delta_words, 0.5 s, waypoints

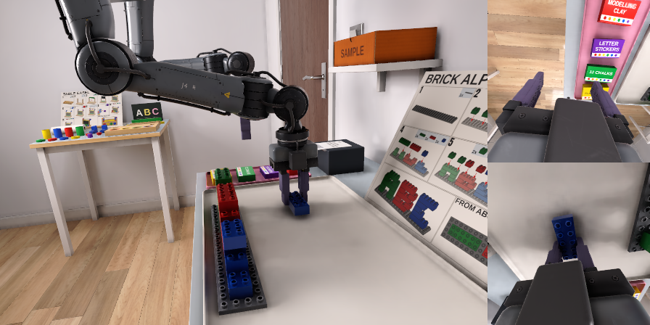R 93 274 633, 1 100 0, -99 1 -13, 30. L -6 182 961, 0 100 0, 0 0 -100, 94. Base. Camera 1062, -2 28 96, 100 7 0

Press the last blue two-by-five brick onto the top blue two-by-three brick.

R left 28 up 64 near 51 tipaway 0 close 14 L right 0 B500500500
